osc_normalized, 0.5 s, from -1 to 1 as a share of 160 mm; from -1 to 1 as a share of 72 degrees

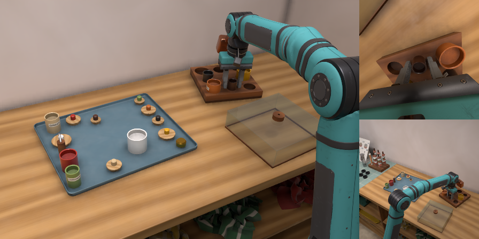R 793 82 49, 0 0 -100, 0 100 0, 42. Base. Camera -353 460 748, 80 -13 -59, -13 -99 4

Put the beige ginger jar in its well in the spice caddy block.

[-0.044, 0.152, 0.348, 0.001, -0.001, -0.004, 0.23, 0.000, 0.000, 0.000]
